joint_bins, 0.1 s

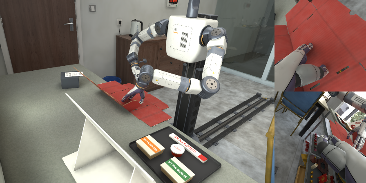R joints -16 66 -24 129 82 -36 -53, 293 -174 779, 10 21 -97, 22 95 23, 40, tips 52 93 68, 27 143 97, 4 153 102, -18 145 97, -40 123 85. L joints 46 26 -49 87 65 -86 -46, 536 108 810, 1 26 -97, -2 97 26, 76, tips 31 -63 112, 26 -146 94, 5 -161 91, -18 -147 95, -40 -123 85. Torso joints 675. Base. Camera 1162 823 1366, -58 -69 -44, -78 62 6

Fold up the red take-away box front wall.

128 119 124 123 138 128 112 108 128 128 128 128 128 128 128 128 128 128 128 128 128 128 128 128 128 128 128 128 128 128 163 128 128 128 128 128 128 128 129 129 128 128 129 128 128 128 128 128 128 128
